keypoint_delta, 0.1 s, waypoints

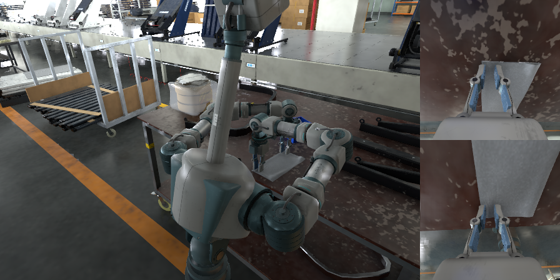R 181 704 998, 1 100 0, 67 0 -74, 17. L 330 704 1131, 1 100 1, 67 0 -74, 19. Base. Camera 1522, -2 49 87, 100 5 0

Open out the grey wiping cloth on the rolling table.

R492502491503500494497500502 L492504494494500501502500492 B500501500
